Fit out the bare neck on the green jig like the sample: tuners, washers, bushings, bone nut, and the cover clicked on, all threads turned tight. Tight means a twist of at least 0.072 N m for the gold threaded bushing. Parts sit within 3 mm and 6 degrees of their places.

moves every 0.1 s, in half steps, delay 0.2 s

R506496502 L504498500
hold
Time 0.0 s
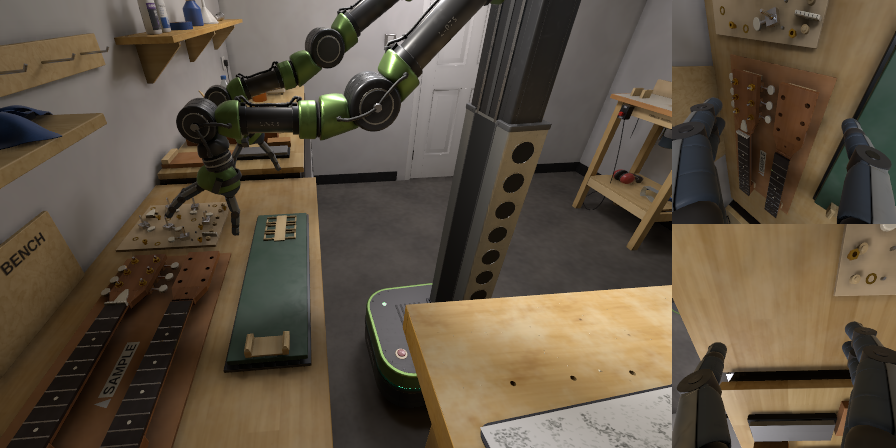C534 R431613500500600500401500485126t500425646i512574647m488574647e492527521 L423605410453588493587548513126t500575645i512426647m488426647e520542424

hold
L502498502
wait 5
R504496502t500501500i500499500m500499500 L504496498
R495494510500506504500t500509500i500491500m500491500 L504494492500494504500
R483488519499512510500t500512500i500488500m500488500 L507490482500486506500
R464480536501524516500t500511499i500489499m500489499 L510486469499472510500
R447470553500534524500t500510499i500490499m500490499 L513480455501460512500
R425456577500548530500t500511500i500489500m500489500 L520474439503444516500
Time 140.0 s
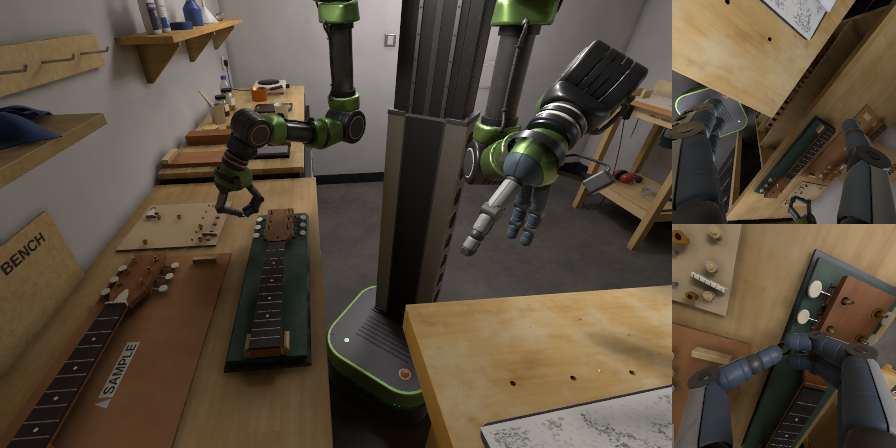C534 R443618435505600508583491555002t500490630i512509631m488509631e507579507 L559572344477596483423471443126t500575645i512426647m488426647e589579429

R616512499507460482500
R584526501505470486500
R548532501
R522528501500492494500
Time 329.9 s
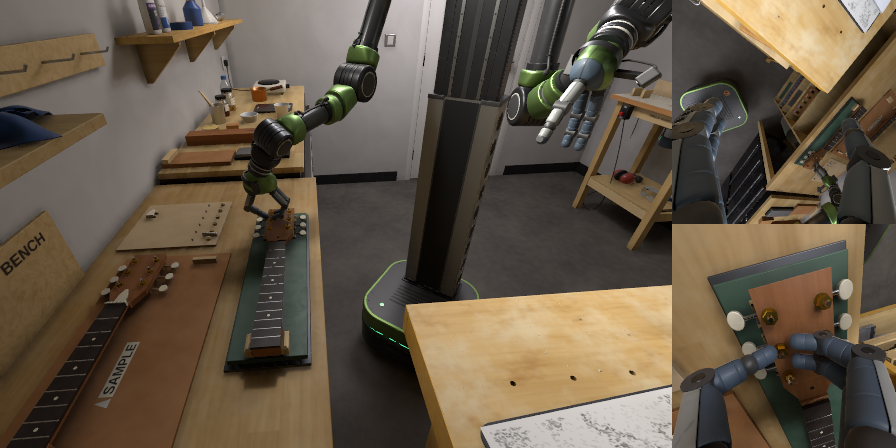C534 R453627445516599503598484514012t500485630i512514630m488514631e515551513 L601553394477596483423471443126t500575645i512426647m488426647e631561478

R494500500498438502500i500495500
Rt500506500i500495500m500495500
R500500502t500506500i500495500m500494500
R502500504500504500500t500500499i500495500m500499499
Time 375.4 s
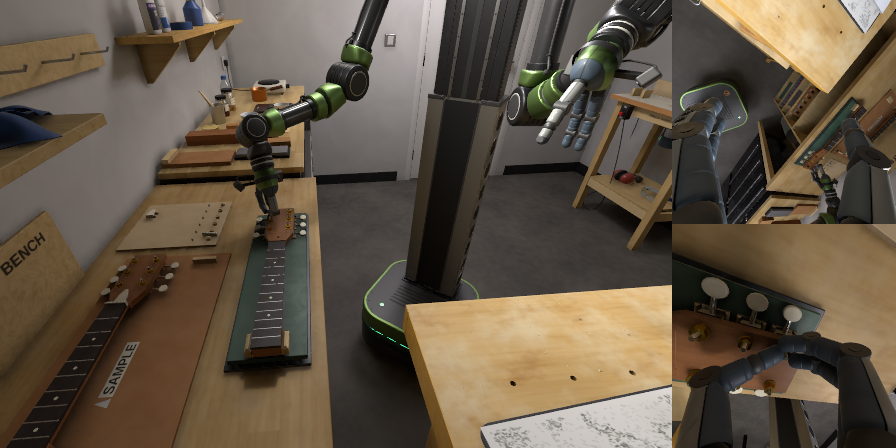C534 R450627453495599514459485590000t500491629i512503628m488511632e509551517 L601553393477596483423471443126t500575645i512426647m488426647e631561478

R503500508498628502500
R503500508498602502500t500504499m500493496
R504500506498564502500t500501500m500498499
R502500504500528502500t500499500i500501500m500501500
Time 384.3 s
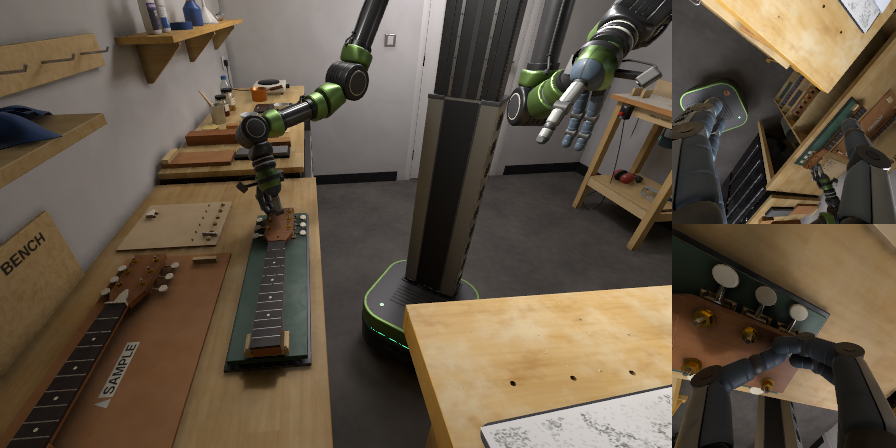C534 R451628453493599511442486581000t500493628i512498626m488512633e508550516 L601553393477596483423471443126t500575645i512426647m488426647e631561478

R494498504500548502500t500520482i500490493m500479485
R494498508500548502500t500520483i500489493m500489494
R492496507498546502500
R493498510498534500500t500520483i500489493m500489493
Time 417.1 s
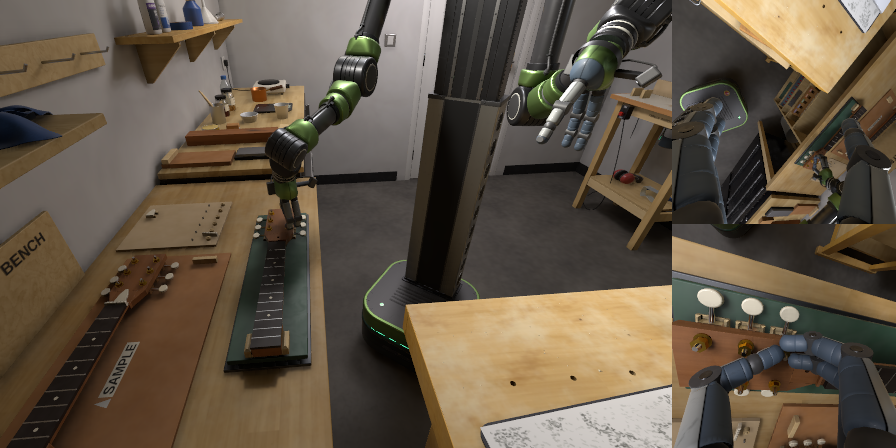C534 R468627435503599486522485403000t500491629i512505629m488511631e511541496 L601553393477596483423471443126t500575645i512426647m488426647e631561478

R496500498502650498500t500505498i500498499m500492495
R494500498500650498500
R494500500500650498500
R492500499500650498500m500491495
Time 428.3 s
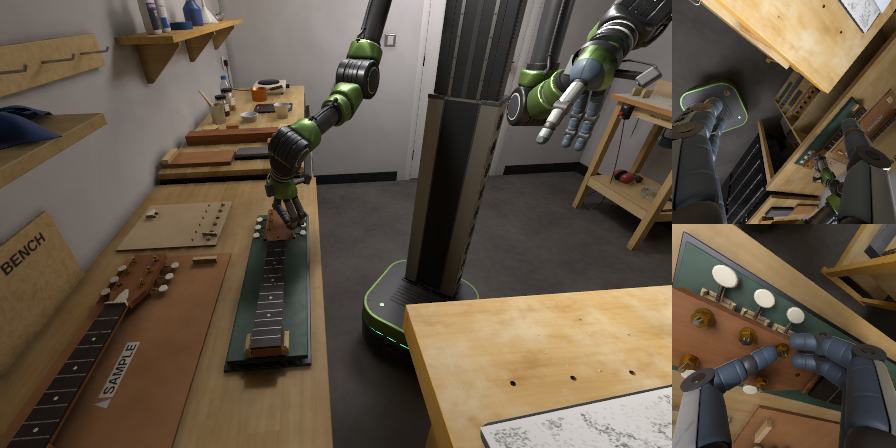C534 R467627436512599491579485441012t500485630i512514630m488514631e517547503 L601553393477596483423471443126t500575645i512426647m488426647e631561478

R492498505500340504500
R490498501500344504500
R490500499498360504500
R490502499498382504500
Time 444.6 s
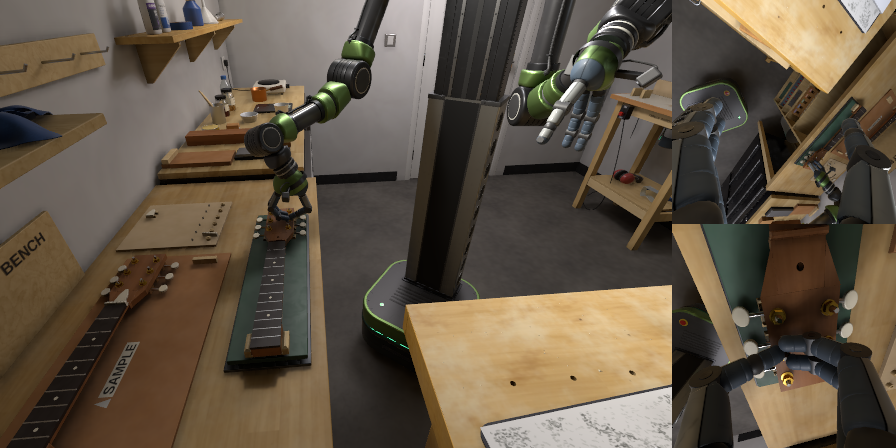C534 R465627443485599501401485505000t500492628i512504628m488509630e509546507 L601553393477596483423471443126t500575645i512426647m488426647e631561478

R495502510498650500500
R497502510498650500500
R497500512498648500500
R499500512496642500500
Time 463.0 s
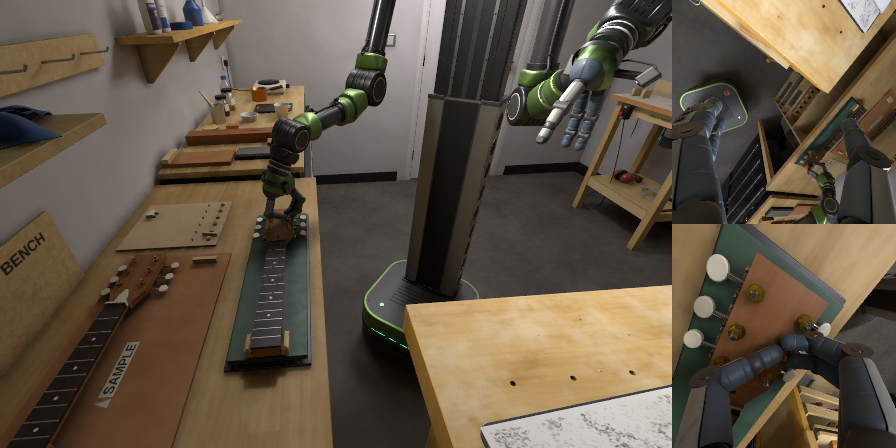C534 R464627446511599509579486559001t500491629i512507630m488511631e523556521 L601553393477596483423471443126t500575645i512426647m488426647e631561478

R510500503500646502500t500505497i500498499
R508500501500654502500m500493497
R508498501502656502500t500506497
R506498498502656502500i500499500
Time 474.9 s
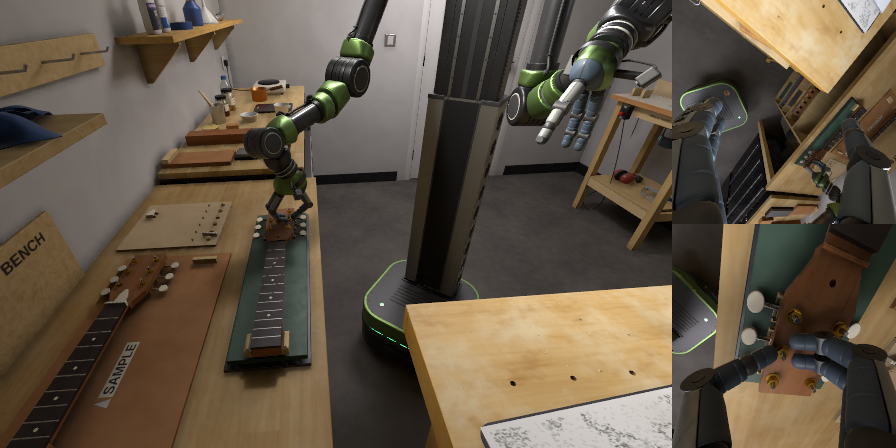C534 R466627443488599492417486446009t500487630i512513630m488513631e509544503 L601553393477596483423471443126t500575645i512426647m488426647e631561478

Rt500499500i500495500m500499500
Ri500495500m500500499
Rt500503499i500500499m500497498
Rt500506497i500499498m500495497
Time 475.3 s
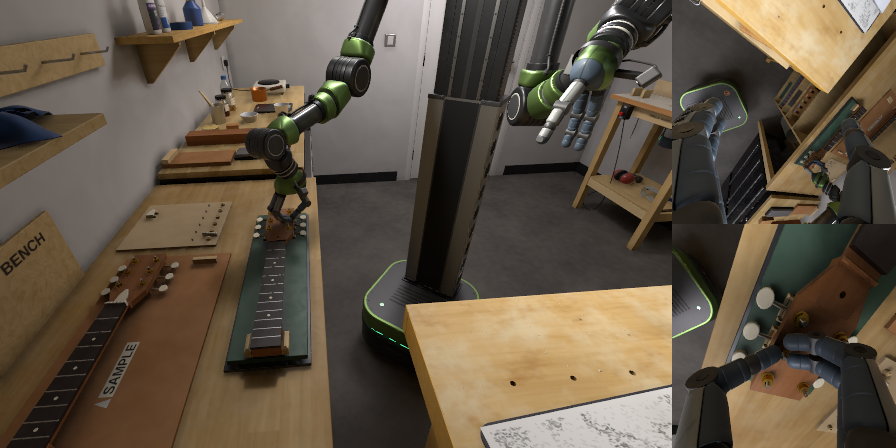C534 R466627443489599491422486439003t500488629i512507631m488510631e509544503 L601553393477596483423471443126t500575645i512426647m488426647e631561478

hold
Rt500502499i500501500m500496498
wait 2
R502498502t500505497i500498499m500494496
R504498502500502500500t500509494i500495497m500490494
Rt500512492i500493496m500488493
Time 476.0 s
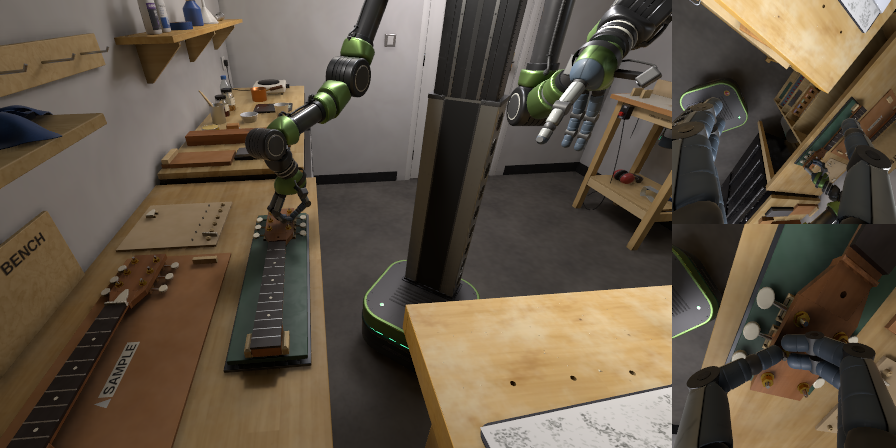C534 R466627443489599491422486439001t500490629i512506629m488510631e509544503 L601553393477596483423471443126t500575645i512426647m488426647e631561478

R502498502500506500500
R502498502500522500500t500511493m500487492
R500498500500542500500m500486492
R500500500500556500500
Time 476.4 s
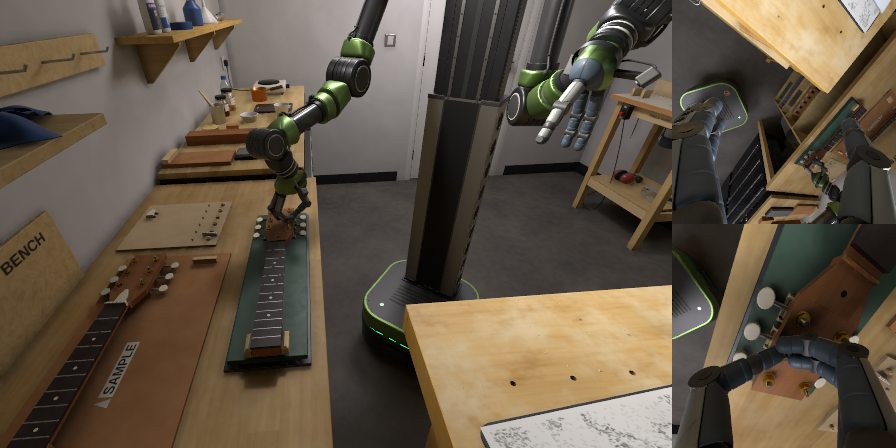C534 R466627443489599492420486442000t500491628i512501626m488511631e509545504 L601553393477596483423471443126t500575645i512426647m488426647e631561478

R498500500500560500500
R498500500500556500500
R498500500500552500500t500513492i500496498m500483490
R498500500498548500500t500515489i500494496m500481487
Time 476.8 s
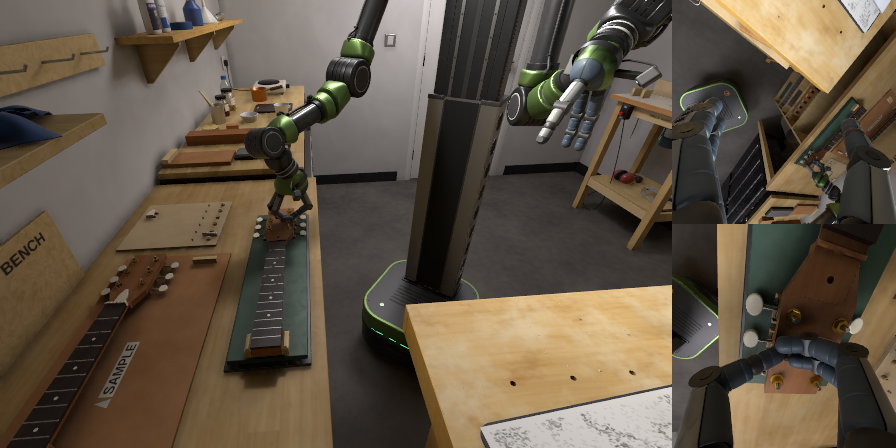C534 R466627443487599495407486465000t500492628i512501626m488511632e509545504 L601553393477596483423471443126t500575645i512426647m488426647e631561478

R498500500498546500500t500518487i500492495m500479485
R498500500498546500500t500520484i500491494m500477483
R498500500500546500500t500521482i500490493m500475482
R498500502500548500500t500522481i500490492m500474480
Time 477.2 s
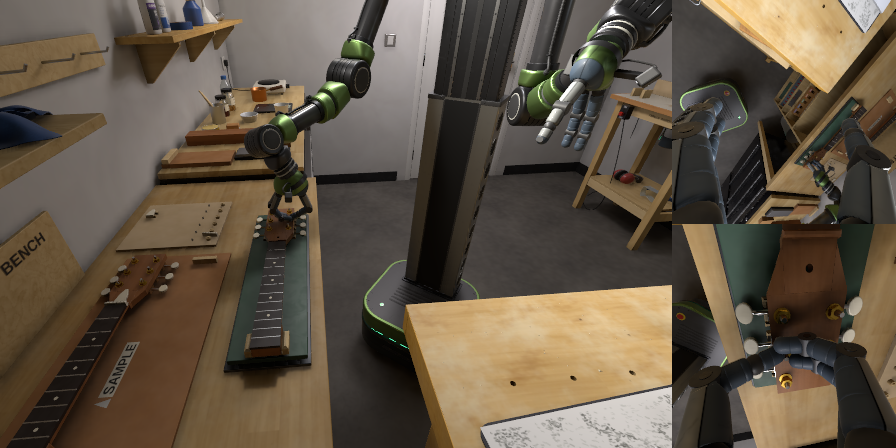C534 R465627443486599499401486493000t500492628i512499626m488512632e509546507 L601553394477596483423471443126t500575645i512426647m488426647e631561478

R498500502500548500500i500490492m500473480
R498500502498548500500
R498500502498544500500
R498500502498532498500
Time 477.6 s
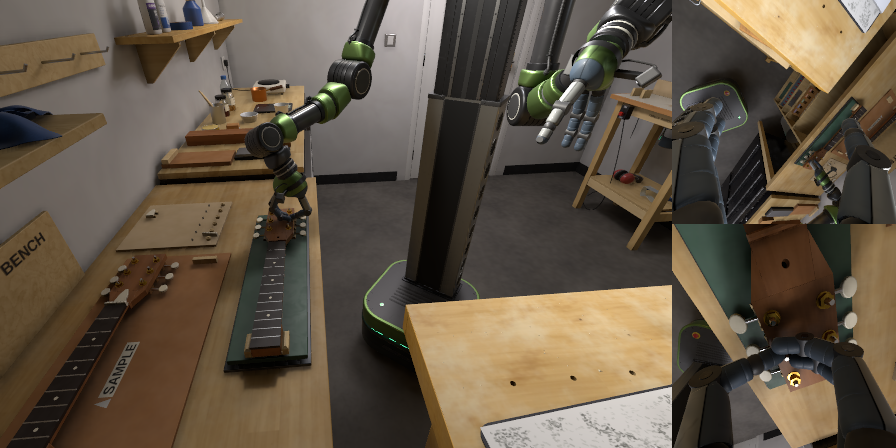C534 R465627443486599503403485518000t500492628i512497625m488512632e510548509 L601553393477596483423471443126t500575645i512426647m488426647e631561478

hold
hold
R500500502500504500500
hold
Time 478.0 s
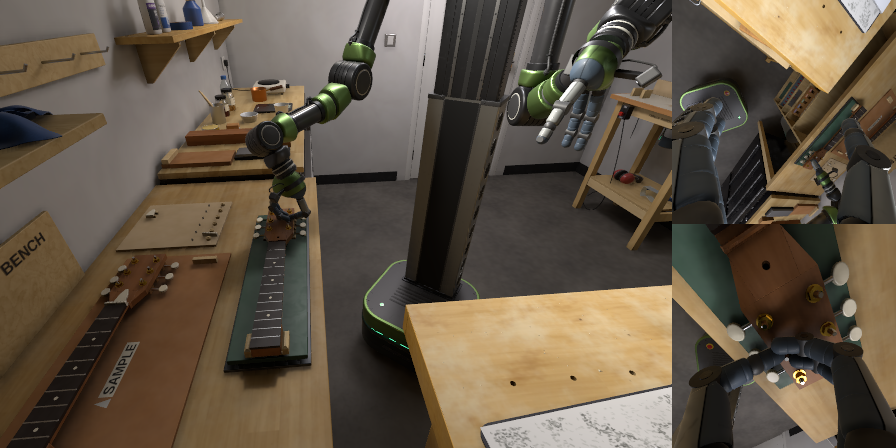C534 R465627443487599504406486531000t500492628i512497625m488512632e510548510 L601553393477596483423471443126t500575645i512426647m488426647e631561478

hold
Rm500472479
Rt500512492i500495497m500484491
Rt500501500i500499500m500499500
Rt500498500i500501500m500501500
Rt500497500i500503500m500503500
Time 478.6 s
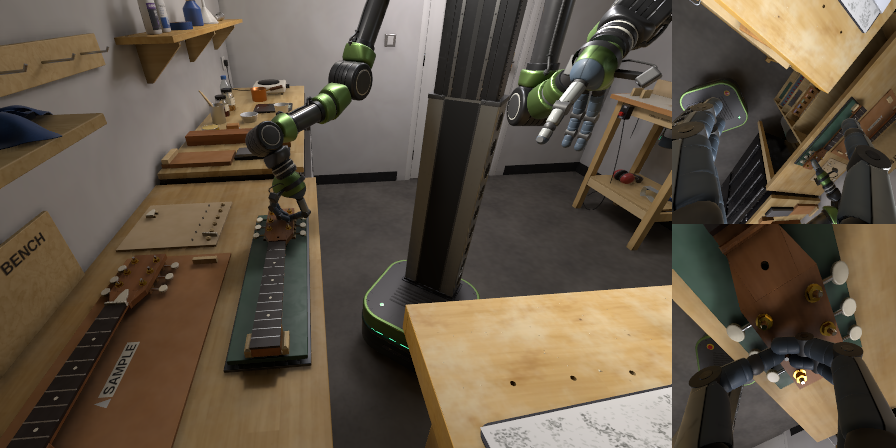C534 R465627443487599505406486531000t500492628i512497626m488512632e510548510 L601553393477596483423471443126t500575645i512426647m488426647e631561478

Rt500496500i500504499m500505500
Rt500496500i500510501m500505500
Rt500497501i500512503m500501499
Rt500498501i500510504m500499499
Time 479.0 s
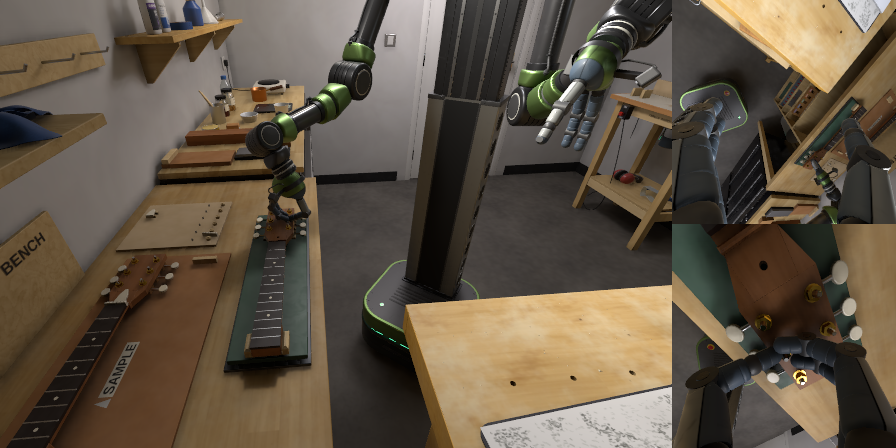C534 R465628443487599505406486532001t500489628i512500626m488514632e510548510 L601553393477596483423471443126t500575645i512426647m488426647e631561478

R502490502i500506503m500498499
R502478502t500499501i500504502
R502468502
R502464502
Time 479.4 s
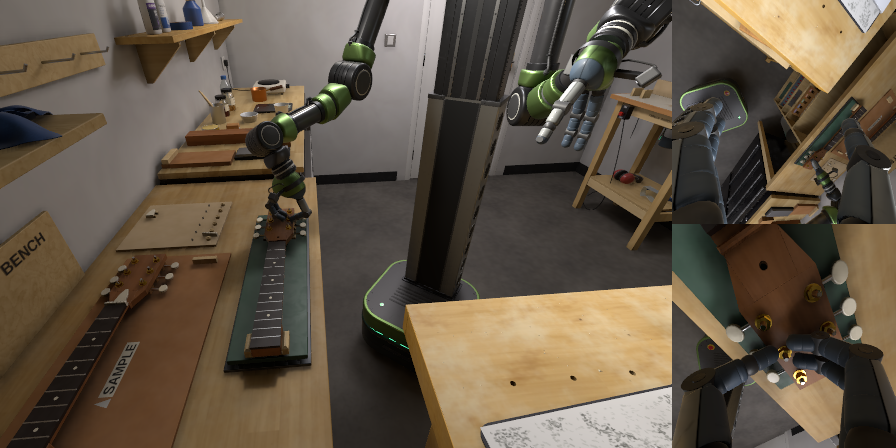C534 R465627443487599504406486532010t500486629i512511630m488515631e510548510 L601553393477596483423471443126t500575645i512426647m488426647e631561478

R502468502
R502476502
R502484502
hold
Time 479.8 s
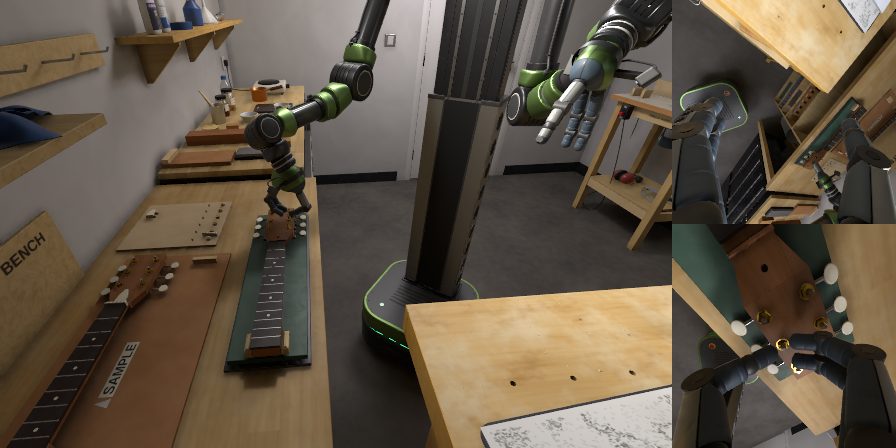C534 R465622443487599504406486532012t500485630i512514630m488515631e511549511 L601553393477596483423471443126t500575645i512426647m488426647e631561478

R500494502
hold
hold
hold
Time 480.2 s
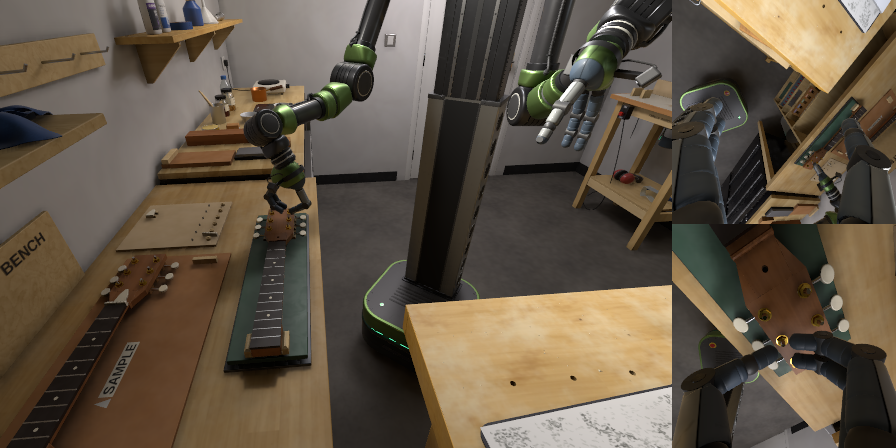C534 R465621443487599504406486532012t500485630i512514630m488515631e511549511 L601553393477596483423471443126t500575645i512426647m488426647e631561478

B499500500
B492495500
B480488500
B471483500
R501494514 B471484500
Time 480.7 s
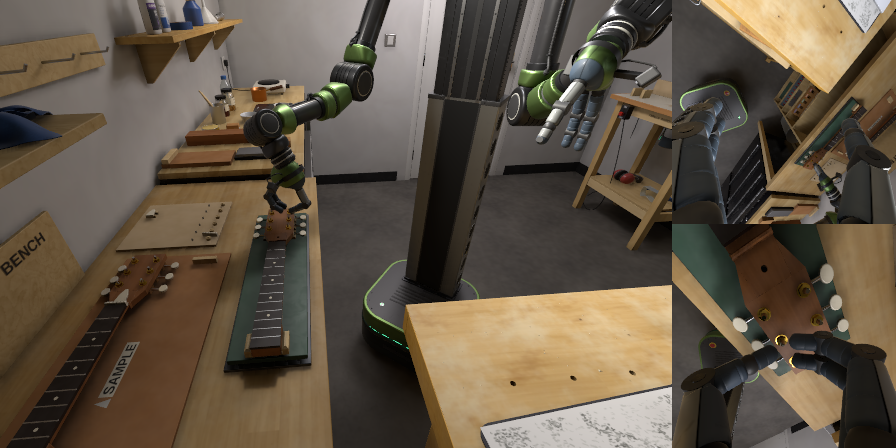C534 R465621444487599505406486532012t500485630i512514630m488515631e512549515 L601554394477596484423471443126t500575645i512426647m488426647e632561483

B482490500
hold
hold
hold
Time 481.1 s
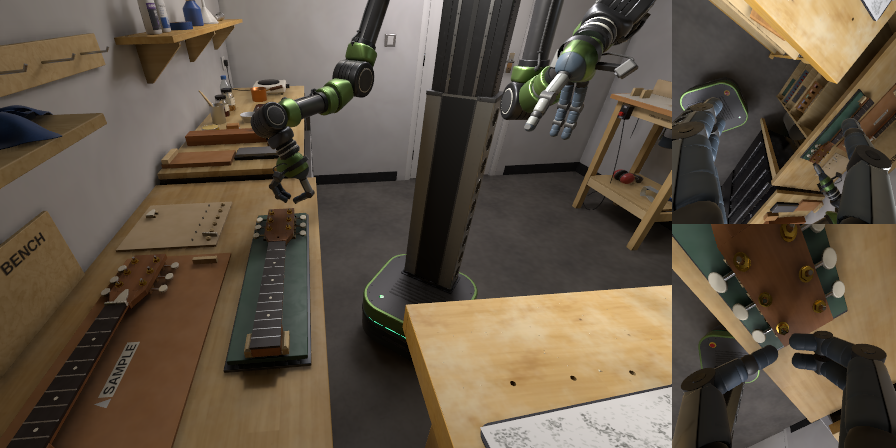C534 R466620458487599504406486532012t500485630i512514630m488515631e513550525 L602552409476596482423471443126t500575645i512426647m488426647e633561492

hold
hold
hold
hold
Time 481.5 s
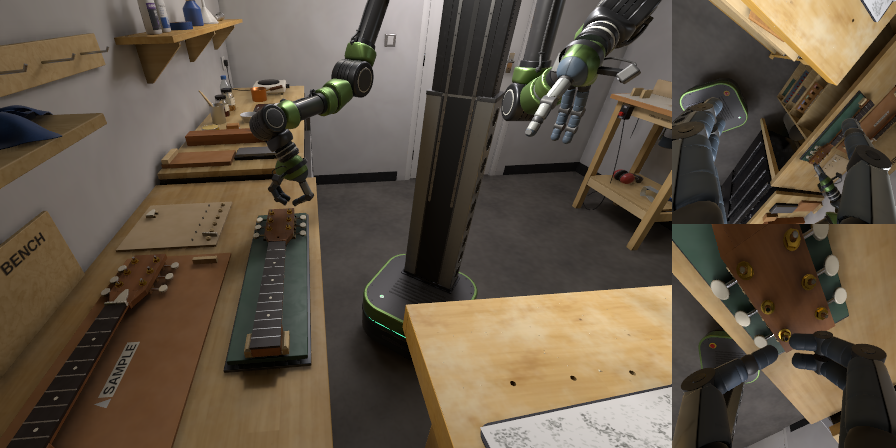C534 R466621454487599505406486532012t500485630i512514630m488515631e512549523 L602554404477596484423472443126t500575645i512426647m488426647e632561491

hold
hold
hold
hold
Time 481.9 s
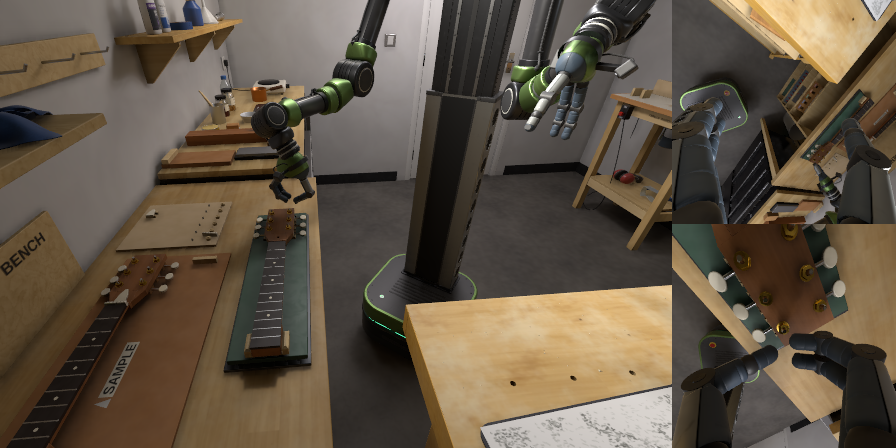C534 R466620457487599504406486532012t500485630i512514630m488515631e513549524 L602552408476596483423471443126t500575645i512426647m488426647e632561492

hold
hold
R502486506494492506500
R502478504487480511500
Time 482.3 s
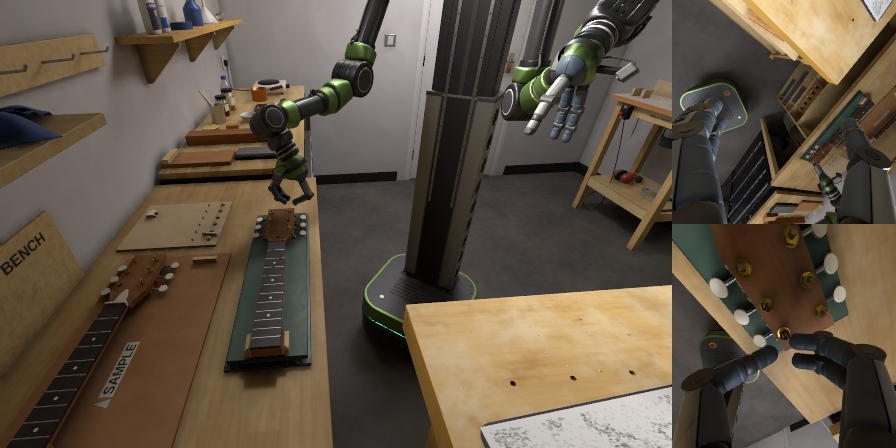C534 R466621455487599505406486532012t500485630i512514630m488515631e512549524 L602553406477596483423471443126t500575645i512426647m488426647e632561491

R502478504481448523500 L500500500
R504484504478416533500
R504490504486388539500
R504492506495376542500
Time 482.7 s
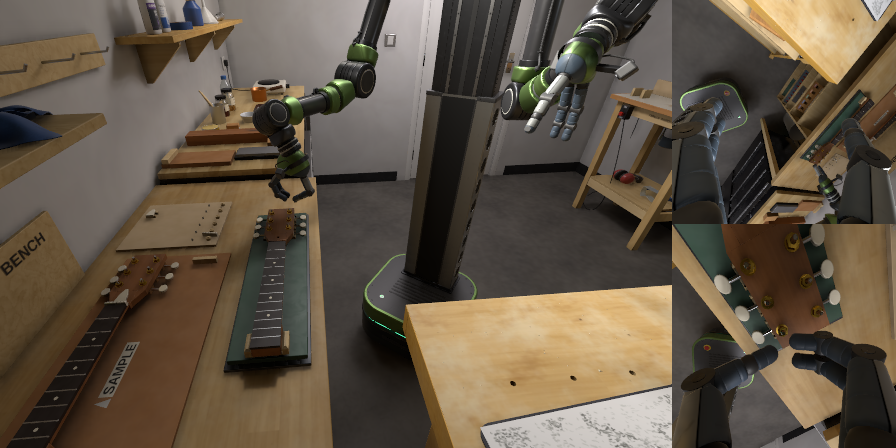C534 R466618456482598498404483524012t500485630i512514630m488515631e515551527 L602553407477596483423471443126t500575645i512426647m488426647e632561491

R502492506512372539500
R502492504524372536500
R500494502534372534500
R498494500540372531500
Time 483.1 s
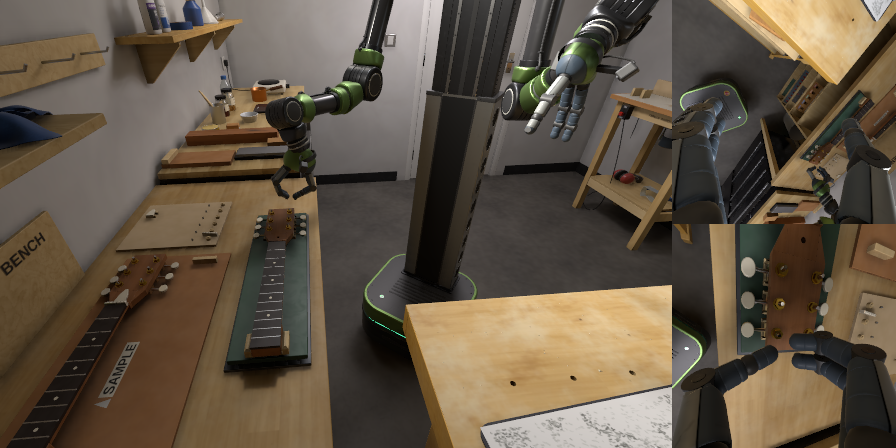C534 R466617456469592477414462465012t500485630i512514630m488515631e521554531 L602553406477596483423471443126t500575645i512426647m488426647e632561491

R498496502544372529500
R498496502547372525500
R498496504549372517500
R496496504552372509500
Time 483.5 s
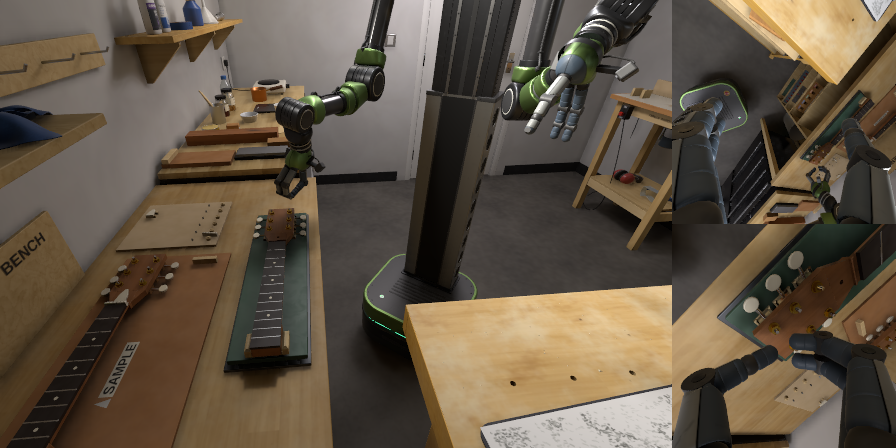C534 R465616456471592473474465410012t500485630i512514630m488515631e523554528 L602553406477596483423471443126t500575645i512426647m488426647e632561491

R494496502554374499500
R494498502555374489500
R494500500553374481500
R494502502548374475500
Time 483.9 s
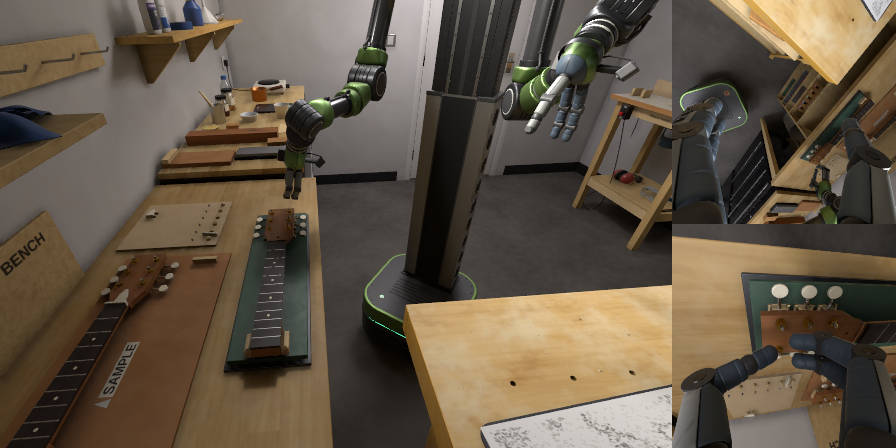C534 R465616456481596481534488407012t500485630i512514630m488515631e524553525 L602553406477596483423471443126t500575645i512426647m488426647e632561491

R494502502538370474500
R494502504526368476500
R496502506511366479500
R498504506501364482500
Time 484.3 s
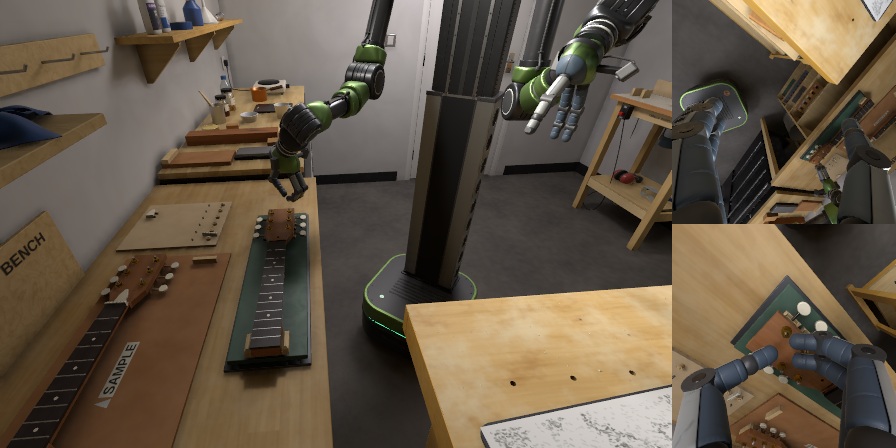C534 R464616456500600501586501449012t500485630i512514630m488515631e522551521 L602553406477596483423471443126t500575645i512426647m488426647e632561491

R498504506493364484500
R496506504491370483500
R496516502491394487500
R496526502493422492500
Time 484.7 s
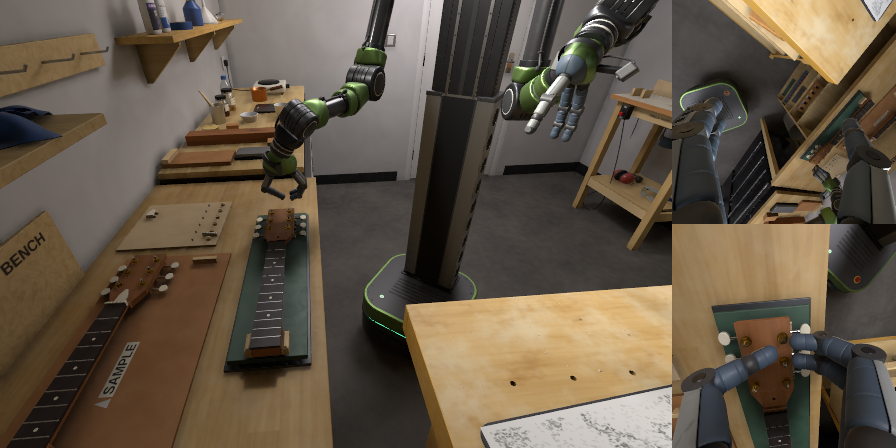C534 R464617456508599509598490520012t500485630i512514630m488515631e523554528 L602553406477596483423471443126t500575645i512426647m488426647e632561491

R498530502494454496500
R500528502
R500520502
R502512502
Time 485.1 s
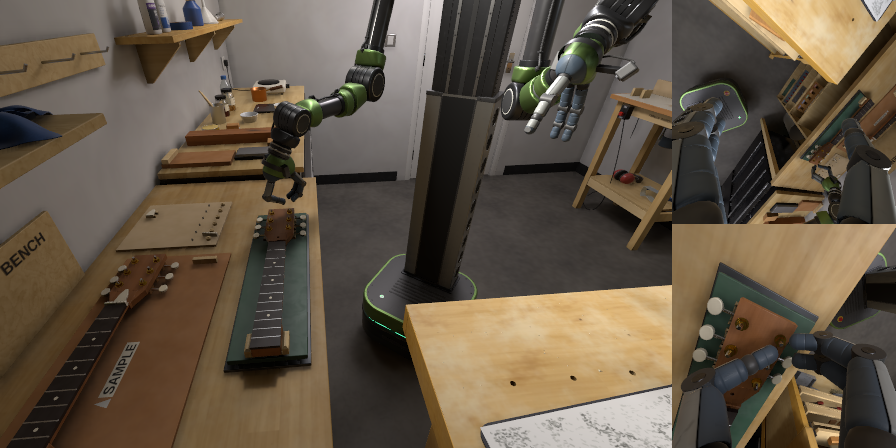C534 R463621456510599510575486564012t500485630i512514630m488515631e523555532 L602553406477596483423471443126t500575645i512426647m488426647e632561491

hold
hold
hold
R500498502
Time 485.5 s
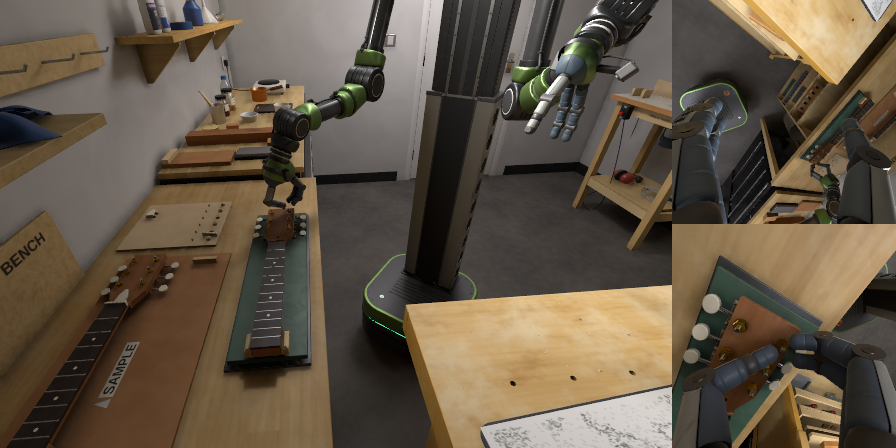C534 R463623456510599509573486567012t500485630i512514630m488515631e522555532 L602553406477596483423471443126t500575645i512426647m488426647e632561491

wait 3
R502506500
R502514500500498498500
R502516500
R500514502t500505500i500496500m500495500
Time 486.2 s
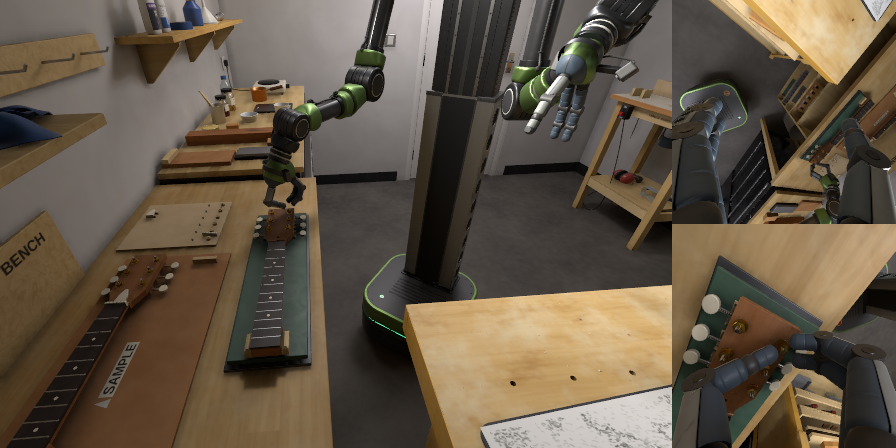C534 R463624456510599509573486567012t500485630i512514630m488515631e522555532 L602553406477596483423471443126t500575645i512426647m488426647e632561491

R500510502i500495500
R500506502500502500500t500505500i500495500m500495500
Rt500505500i500495500m500495500
R502500502500508500500t500505500i500495500m500499500
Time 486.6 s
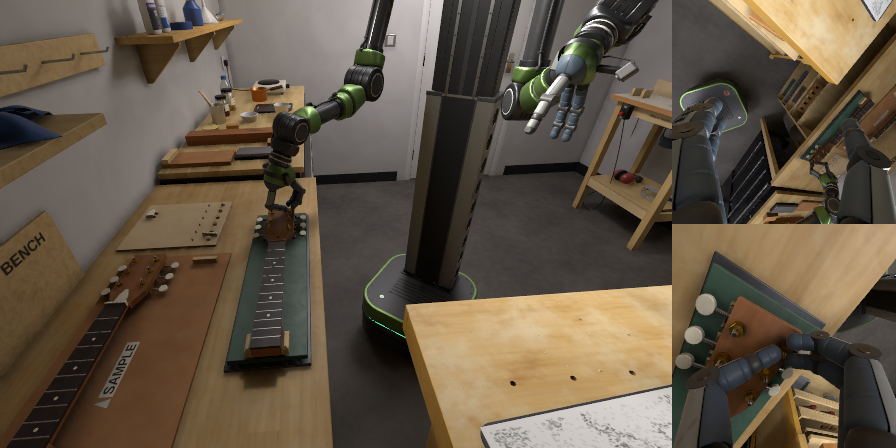C534 R463626456511599510572486567004t500489630i512510631m488511631e522554531 L602553406477596483423471443126t500575645i512426647m488426647e632561491

R504502504500534500500t500501499i500500499m500498498
R506502504500566500500t500503497i500499499m500495497
R510502507500604500500t500505495i500498498m500493495
R510502505500630500500t500507496i500497498m500493496
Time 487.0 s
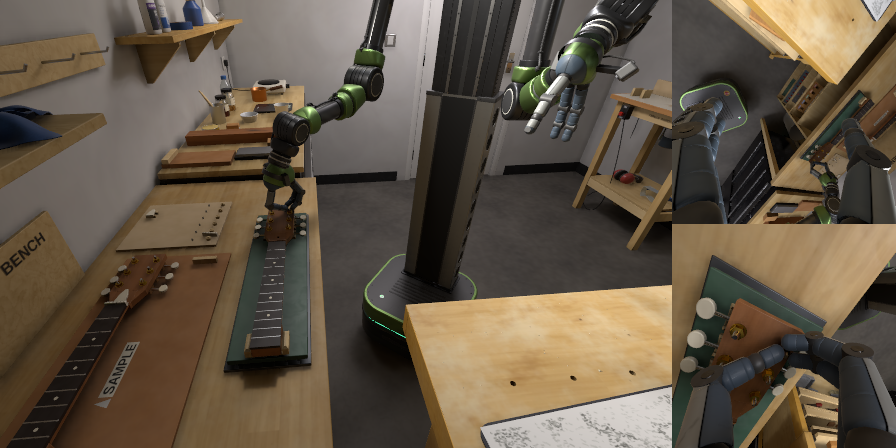C534 R463626456512599508581485556001t500491630i512507630m488511632e522554530 L602553406477596483423471443126t500575645i512426647m488426647e632561491

R510500503500646500500t500507496
R510500501502652502500 L502498502
R508500499502656502500
R508500499502656502500m500492496
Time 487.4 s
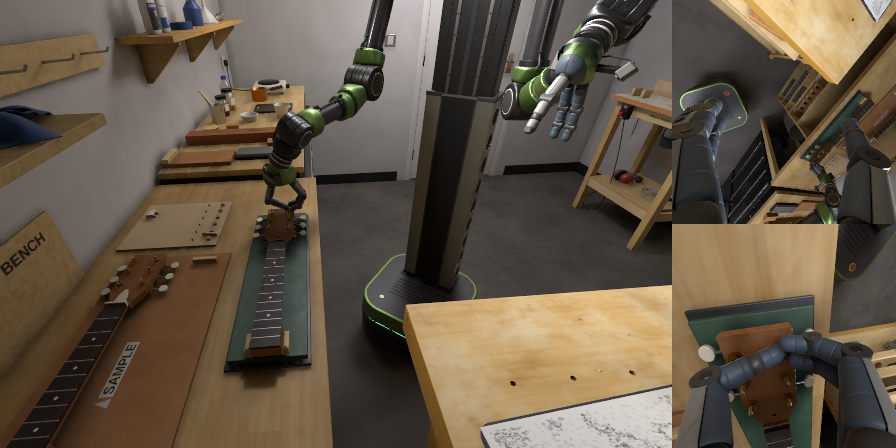C534 R465626456515599497598484488000t500491629i512504628m488511632e521553526 L602553406477596483423471443126t500575645i512426647m488426647e632561491

R508500497502656500500
R506500494502656500500
R504500494504656498500
R502500494504656498500
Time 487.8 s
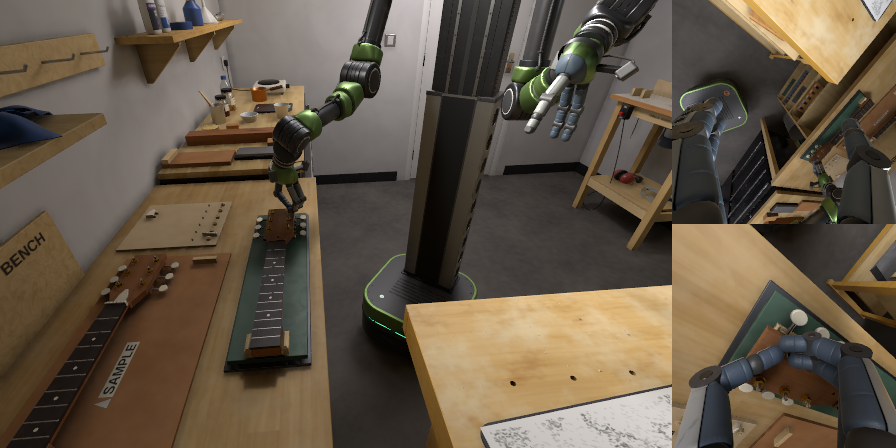C534 R466627455508599487556484418000t500491629i512504628m488511632e517548519 L602553406477596483423471443126t500575645i512426647m488426647e632561491

R500500494502654498500
R498500494502654498500
R496500494502656498500
R494500496502656498500
